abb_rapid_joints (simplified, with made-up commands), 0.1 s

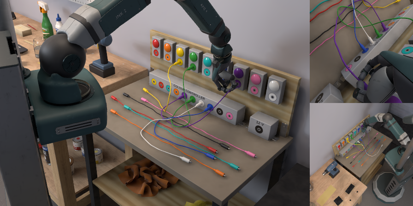R joints -13 55 81 27 -100, 685 105 1012, 46 -50 -73, -14 77 -62, 0, tips 18 37 106, 20 53 108, 7 45 62. Torso joints 824. Base. Camera -62 -852 1656, 35 79 -51, 91 -41 -1
MoveAbsJ [-12.8,55.4,80.9,26.6,-100.4], v10, fine, tool0;
g_MoveTo 0.0;
Set_thumb [17.5,37.4,106.1];
Set_index [19.9,53.4,108.0];
Set_middle [6.7,45.3,62.5];
Set_torso [824.4];
Set_base [0.0,0.0,0.0];

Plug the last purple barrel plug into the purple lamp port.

MoveAbsJ [-13.1,56.8,77.1,32.2,-101.1], v300, fine, tool0;
g_MoveTo 0.4;
Set_thumb [18.4,41.6,104.0];
Set_index [20.4,48.5,105.0];
Set_middle [6.7,45.3,62.4];
